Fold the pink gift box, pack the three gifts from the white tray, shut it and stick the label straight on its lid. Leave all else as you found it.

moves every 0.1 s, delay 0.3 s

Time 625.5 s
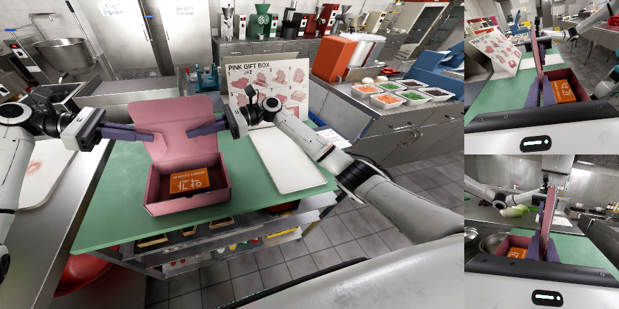C546 R466576345404516478477500597011e579581304 L443575340592534521522500402008e396577257 E485546

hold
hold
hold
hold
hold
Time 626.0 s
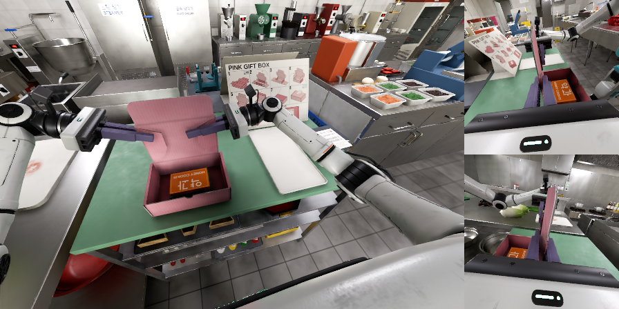C546 R466576345404516478477500597011e579581304 L443575340592534521522500402008e396577257 E485546

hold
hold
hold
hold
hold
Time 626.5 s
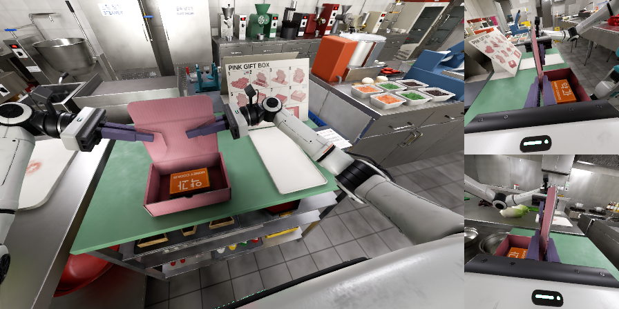C546 R466576345404516478477500597011e579581304 L443575340592534521522500402008e396577257 E485546

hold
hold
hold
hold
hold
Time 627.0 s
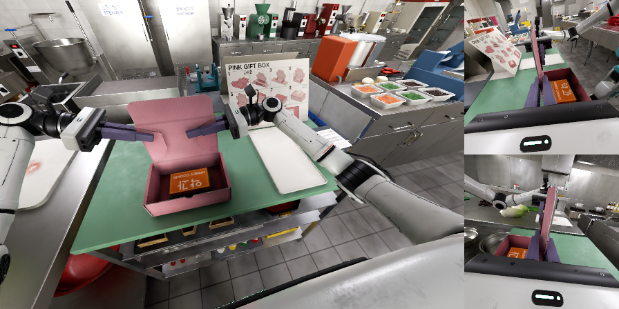C546 R466576345404516478477500597011e579581304 L443575340592534521522500402008e396577257 E485546

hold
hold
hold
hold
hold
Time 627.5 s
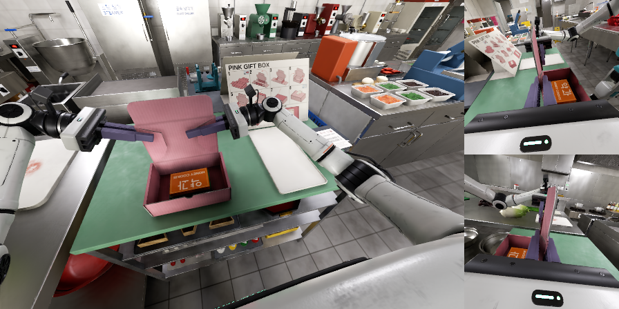C546 R466576345404516478477500597011e579581304 L443575340592534521522500402008e396577257 E485546

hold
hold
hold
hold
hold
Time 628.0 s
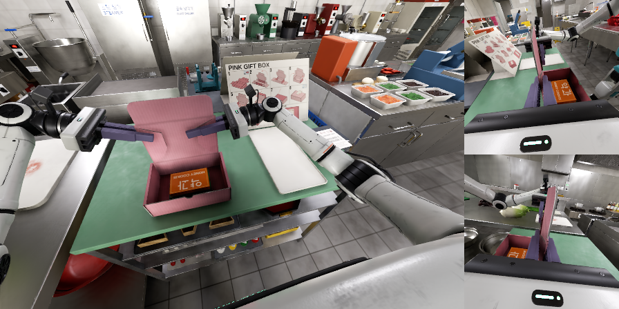C546 R466576345404516478477500597011e579581304 L443575340592534521522500402008e396577257 E485546

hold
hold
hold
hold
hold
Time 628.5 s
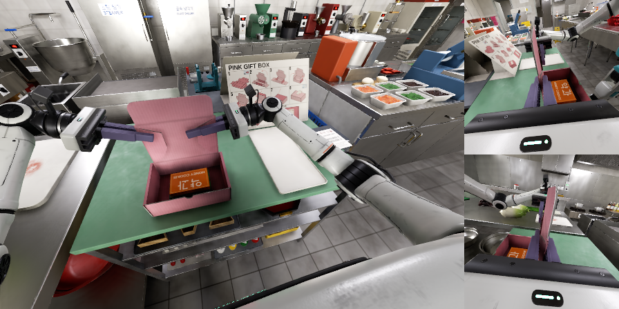C546 R466576345404516478477500597011e579581304 L443575340592534521522500402008e396577257 E485546

L500500500500500500532
hold
hold
hold
hold
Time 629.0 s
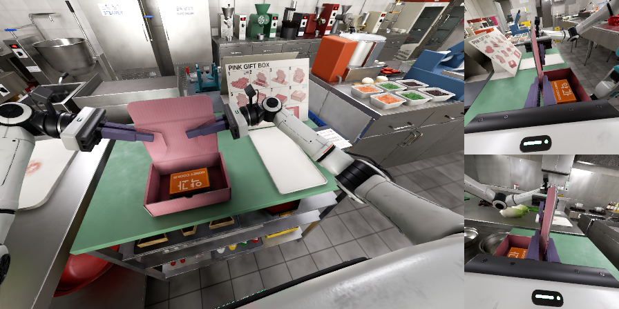C546 R466576345404516478477500597011e579581304 L443575340592534521522500402008e396577257 E485546

hold
hold
hold
L496501497500500500504
R500501500500499500500 L489501490500499500500
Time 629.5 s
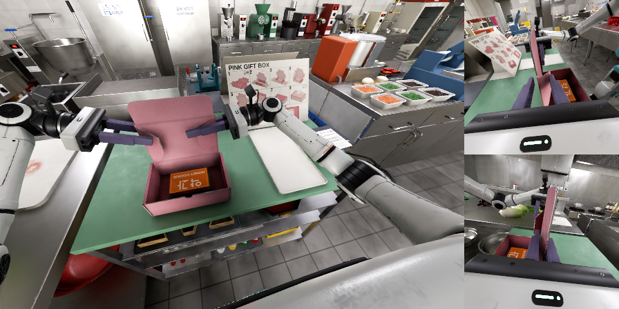C546 R466576346404516478478500598011e579581304 L443575340592534520522500402040e396577257 E485546

R500501498501499501500 L477499484501499500506
R501501495504499502500 L463497481504500501500
R502502491509499502500 L462489482508500502506
R503503487514499504500e513507491 L471477487511500502500
R504504484517500504500 L484468493513501503500
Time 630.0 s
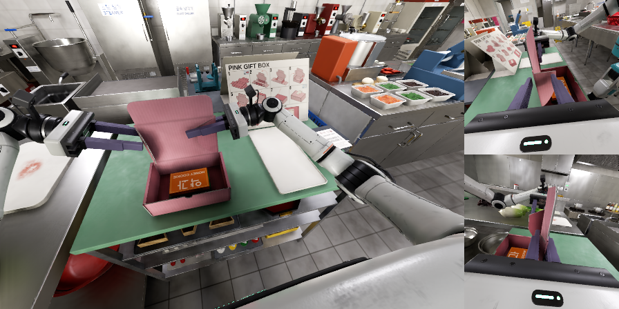C546 R466576345404516478478498597011e579581304 L436574335591534522523502403050e393578253 E485546

R504505484517500504500 L495465499514501503500
R504506486516499504500 L506467500516500504500
R503506488514499504500 L516472499517500504500
R502504492510499503500 L528481501513500503500
R501502497 L539490508506500501500e508507504
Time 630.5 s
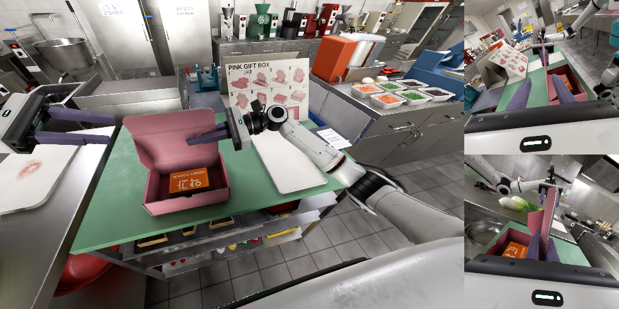C546 R468577338403515483479471593011e585585299 L425560330590533530522526406056e387574249 E485546

L545499511491500496500
L548504510473501490500
L540507504469501489504
L522507493479500493500
L507511486486500496514
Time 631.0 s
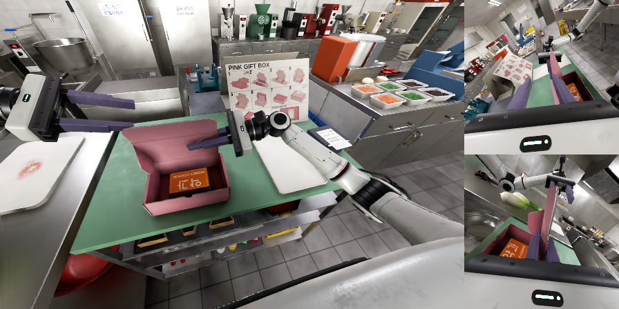C546 R469578335402515484479460589011e587588296 L444553333590532531522529407056e390577251 E485546

L502519487486500497500
L503525489483501496511
L503532488480501496500
R501499506499503500500 L504535491477502496511
L504539499473503498500
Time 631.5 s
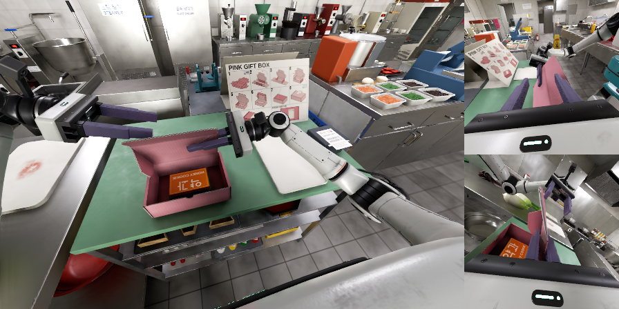C546 R469579333403515481477459588011e587588296 L453560330593530520524490403077e394579254 E485546

L504537506476503500496
L506531508484502502500
L506522506491501503500
L503512504
hold
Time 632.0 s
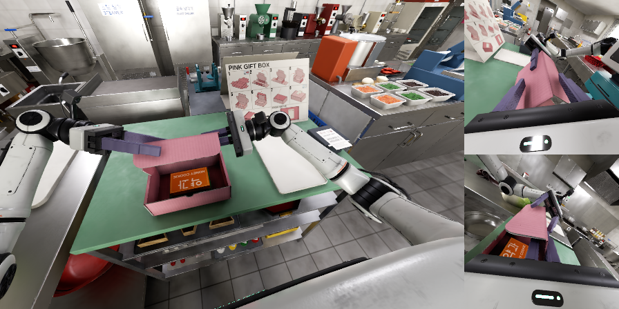C546 R469579335403515483478459588011e587588296 L455576329596529503518448417090e397581255 E485546

hold
hold
hold
hold
R499499499499500501511
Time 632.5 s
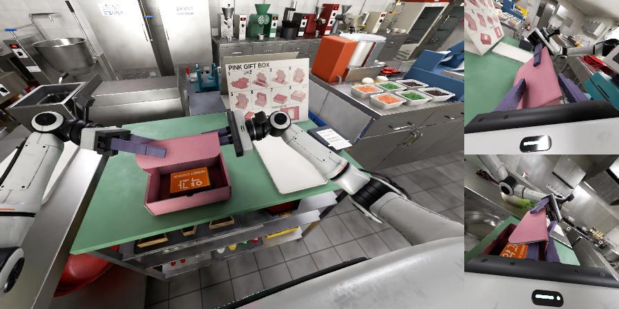C546 R469579335403515484479459589011e587588296 L456580330595530501518445419087e399580258 E485546

hold
hold
hold
hold
hold
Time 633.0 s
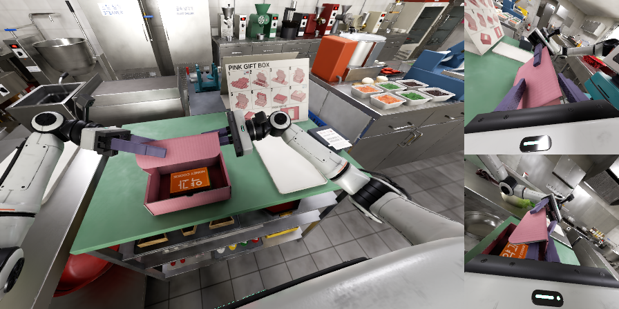C546 R469579335403515483479459589013e587588296 L456580330595530501518445419087e399580258 E485546

R505501503
R515502507501500500500
R527503509502500499508
R536502508502501496500
R544501507502503493514e535483492 L500505499499501501500
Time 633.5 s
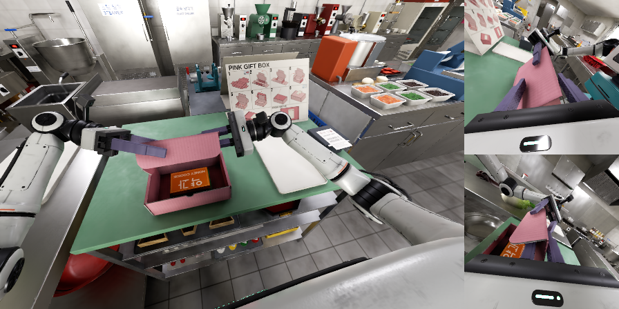C546 R470579335402514483479459589022e588588295 L456580330595530501519445419087e399580258 E485546

R551498508503505489500
R549498509497505488488 L500507497503501503497
R539499508487505490500 L502512492511501506497
R529501509479505493500 L502516490516501509500
R524501509474504494500 L503517489518501510500
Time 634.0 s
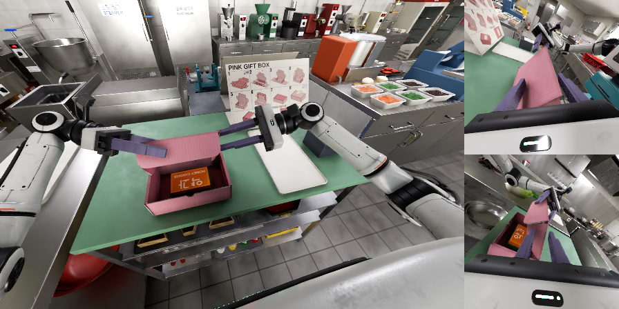C546 R493579340404527490479458588036e603581291 L456580330595531501519446418087e399580258 E485546

R522502509472504494500 L502517490518501510500
R522503509472505494500 L502518490518502510500
R522503508472505494500e501488506 L502518491518501510500e491508478
R522503506472505494500 L501519492518501510500
R528504503473507497500 L501518493517501508500
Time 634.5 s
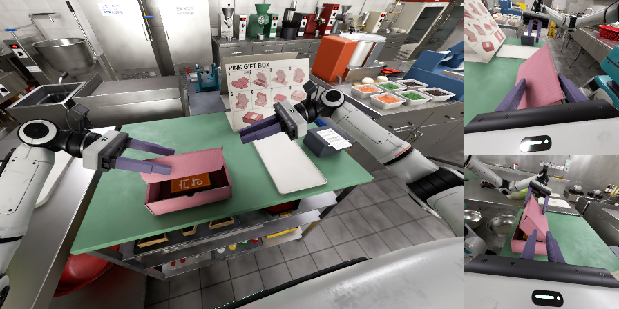C546 R509579344407534484485503599024e609573292 L458586324590543511523477405085e396586249 E485546

R539507500474511501500 L500516494515500506500
R547509497475513504500 L500513496511500504503
R548509494476514505500 L499510497506500503500
R547509494475514505500 L500508496503500502515
R548509494475514505500e522491469 L500508494500501501500
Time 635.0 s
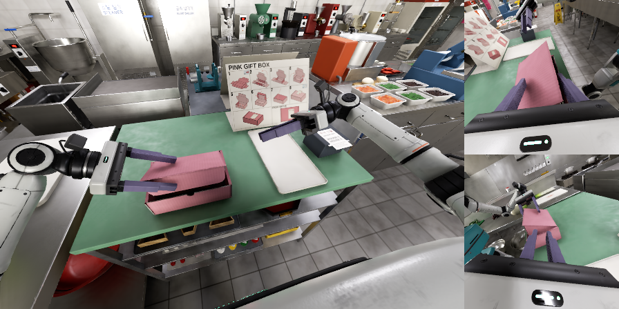C546 R526581346406528482500553585024e614569289 L459594320583549526524511403085e392591236 E485546

R548510494475514505500e517496470 L500509492498501500519
R548511494475514505500e515495470 L500511493
R548511494476513505500e512496472 L500513495497500500500
R548510494476513505500e508502473 L500511496494500500500
R549511495476514504500e505508472 L500510498493500500500
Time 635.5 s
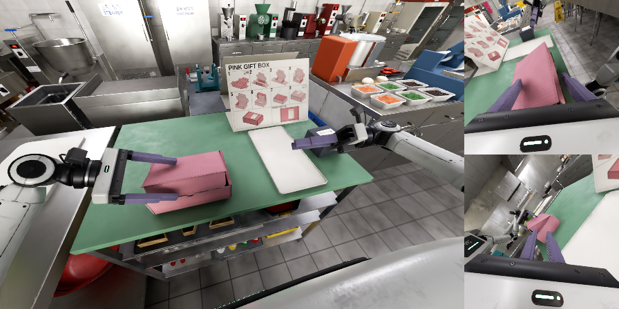C546 R553587342401514500512587548024e628564271 L460597318583548528523515404106e392593231 E485546

R550512494475514505500e502513473 L499508500
R551513498479514505500e497519475 L499508500497500500500
R552514505487516504500e493525483
R553515512495517503500e488530490 L500504500
R554515517500518503500e483534500
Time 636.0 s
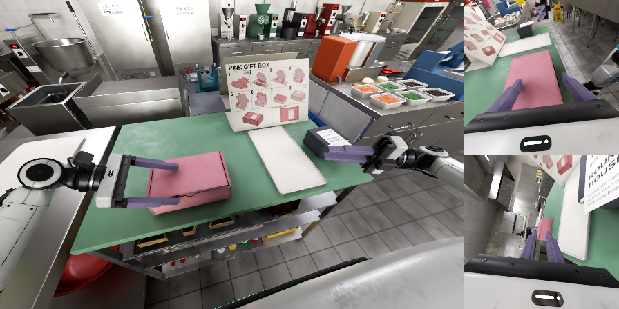C546 R581593340403510522510599501024e632565255 L460601317583549525524509403106e393594230 E485546

R554516520502519502500e482531507
R554517521503519502500
R541513516502514501500
R518507508501507500500
R503503503
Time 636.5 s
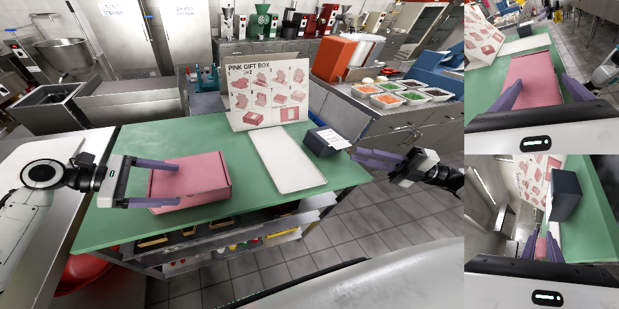C546 R611600347415506552503600494024e626580252 L460602317584549524524508403106e393594230 E485546

hold
L499503500
hold
R498500502 L499501500499500501460
R491500510 L498488503496497501460
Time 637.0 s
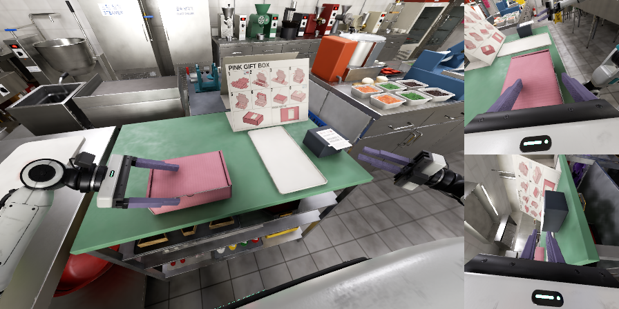C546 R618602350420504560502600495024e624581255 L460602317584549524524508403106e393594230 E485546

R482501518 L497475506493492502460
R477501520 L495476507489485504460
R478501518 L493484507484480505460
R485500512 L492488507483477505464
R493500506 L492490506482476506500
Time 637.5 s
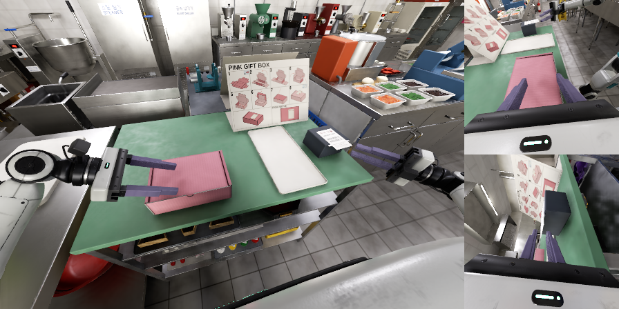C546 R613603355420504560502600495024e623583256 L459595318580553528532501405068e391591232 E485546

R498500502 L494491506482476506500
L496492508483476505470
L500493512485475504500
L504493516487474504500
L510495520489473505500
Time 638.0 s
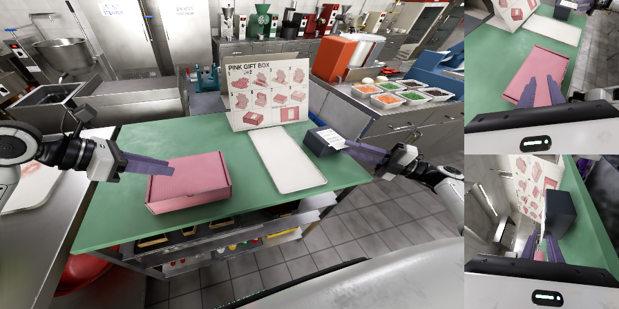C546 R607603360420505560502600495024e621585258 L456589322558572538570479432020e387583239 E485546

L514498523491472505500
L515499523492472504500
R500500500500500500476 L515499522492472504500e531481538
L516499521491472505500e527468537
L515498520492474505500e524461533
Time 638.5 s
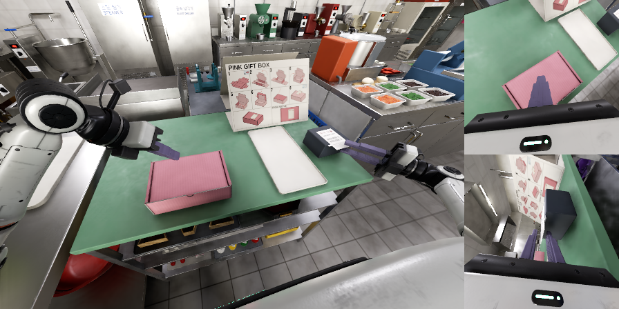C546 R607603360420505560502600495024e621585258 L460587332530585544595476480000e395575258 E485546

L508498512496484503500e514474518
L502499503499494500500
hold
L500501500
hold
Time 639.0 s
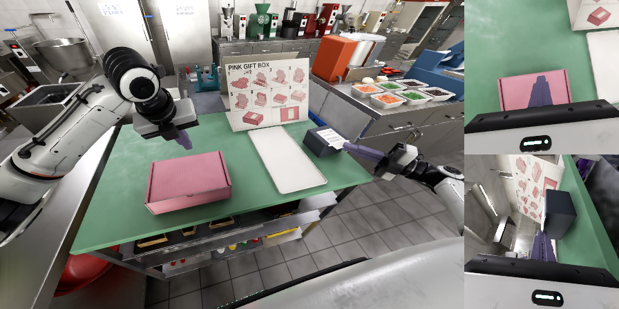C546 R607603360420504560502600495000e621585257 L466586341506592540596484523000e409561276 E485546

hold
hold
R497486482
R491471465501500501500
R477468460502500501500e504502444
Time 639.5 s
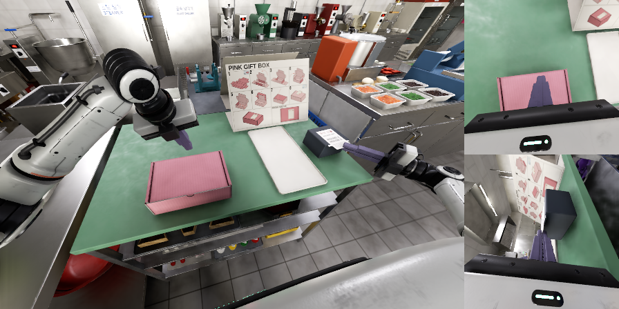C546 R607603360420505560502600495000e621585258 L466586341506591540596483524000e409561275 E485546

R462473469502500501500e496505451
R451484480502500501500e490509463 L500500501
R446493489
R443498493501500501500
R441500495501501501500
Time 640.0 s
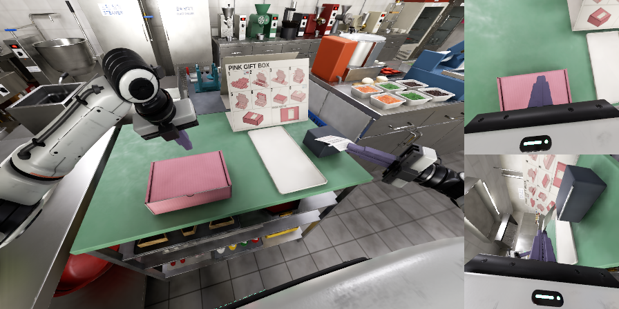C546 R595590345421503561501600497000e622586235 L466586341507591540596483524000e409561275 E485546

R441500495e490507487
R442500495501501500500e493504491
R442501495501501500500e494505495
R442501495500501501500e496505500
R442501495500501500500e500503505
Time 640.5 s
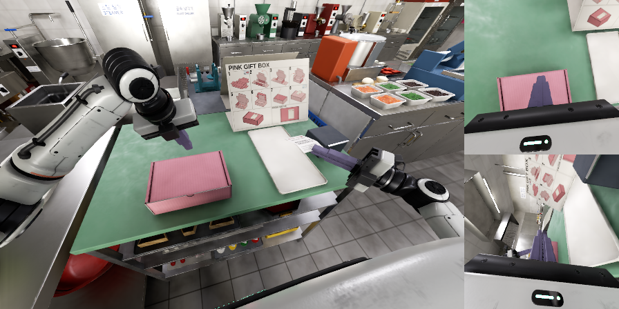C546 R563589341422501562501600499000e615591225 L467586341507591540596483524000e409561275 E485546

R442500495500501500500e504500513
R442500496500501500500e510496523
R443501496500501500500e521484541
R451500493e533467558
R463501491500500500500e528463561
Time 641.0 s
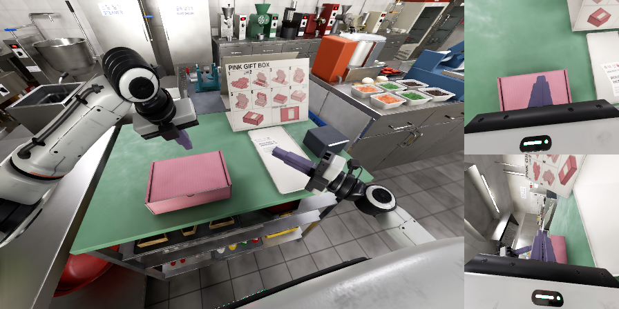C546 R531589339424500564500600499000e614593226 L467586341507591540596483524000e409561276 E485546

R470505492e511478550
R466502488499500499500e495497538
R458504481498500498500e484511533
R452506476498500498500e474521531
R449506474497500499500
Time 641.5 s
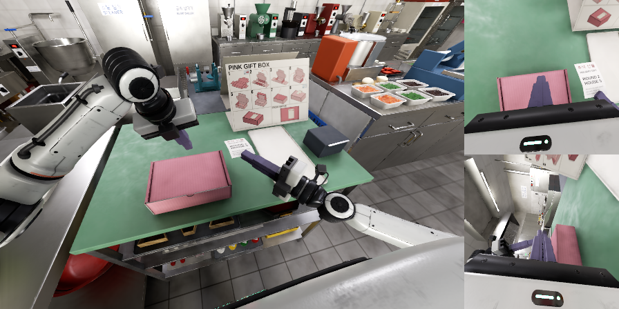C546 R508589335424500566499600499000e625581253 L466586341506591540596483524000e409561275 E485546

R448505473497499499500
R449504473497499499500
R459503478498499499500
R479501489
hold
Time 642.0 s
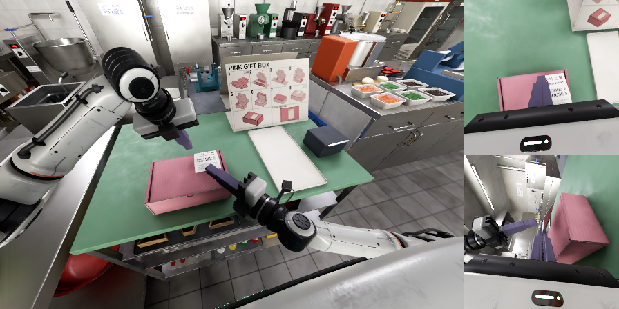C546 R481592322425504566501600495000e608595267 L466586341506591540596483524000e409561276 E485546

R501500500
hold
hold
R502503500 L500506500
R504506500499501500500 L500512500
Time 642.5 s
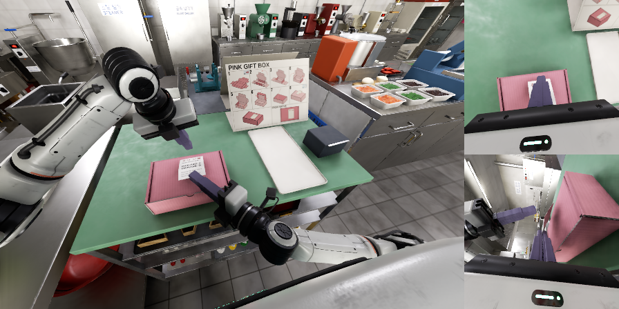C546 R473592317425505566502600494000e597602268 L467586341507591540596483523000e409561275 E485546

R503509500498501500500 L500515500
R501511500497500499500 L500515501
R500513501496500499500 L501514501
R500512501495500499500 L501514500
R500508500 L500517500
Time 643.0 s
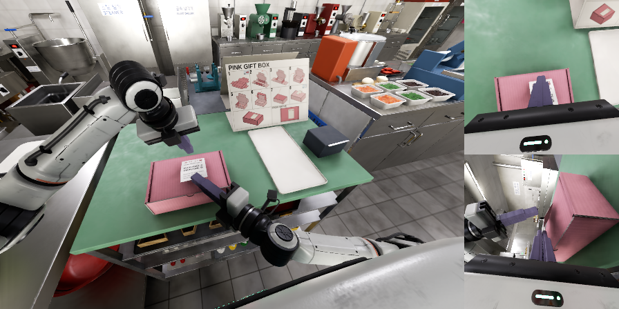C546 R474595317425507566502600492000e598602267 L466591341507591540596483524000e409563274 E485546

L500518500
L500514500
L500508500
L500506500
L500506500
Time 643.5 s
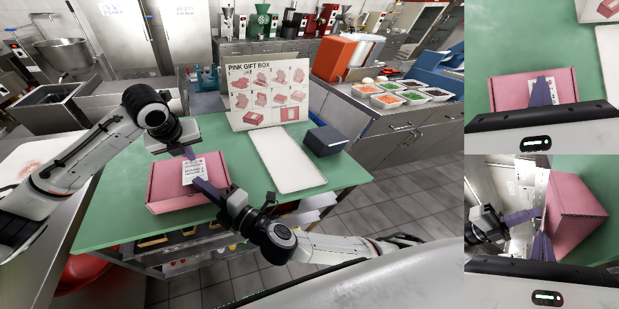C546 R474599317425511565503599486000e599602267 L467600341507591540596483524000e408568272 E485546

hold
hold
hold
R500497500
R500496500500500500510
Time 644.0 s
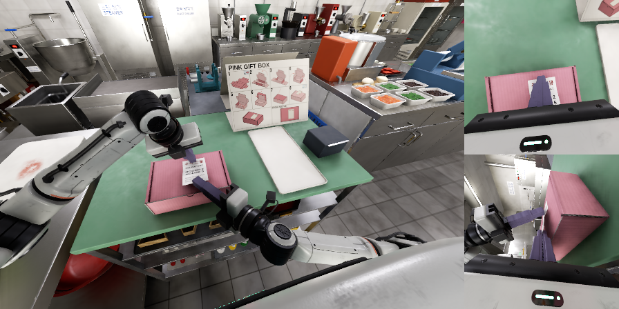C546 R474599318425511565503599487000e598602267 L467602342507591540596483523000e408569272 E485546

R500497500500500500509
hold
hold
R502500499
R515498493
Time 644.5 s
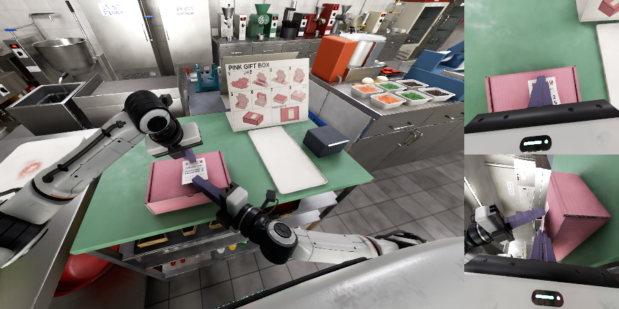C546 R474598318425512565504599486006e598602268 L467602342507591540596483523000e408569272 E485546

R530495489501500501500
R537495497502500501500
R538496510503500500540 L500502499
R537496520503500501540 L500496497
R535495524503500501540 L501490493
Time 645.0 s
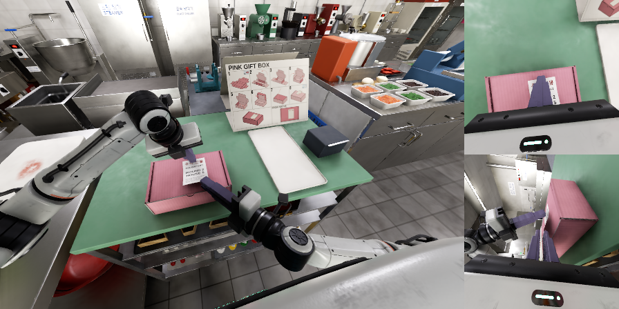C546 R482597315425511565503599487009e605598265 L467602342507591541596483523000e408569272 E485546

R533495525504500501540 L505491481
R533495526504501501529 L507498471
R533496527504501501500 L505505478
R532496527504501501500e512484487 L502509491e496503496
R533496527503501501500e510486489 L501510497
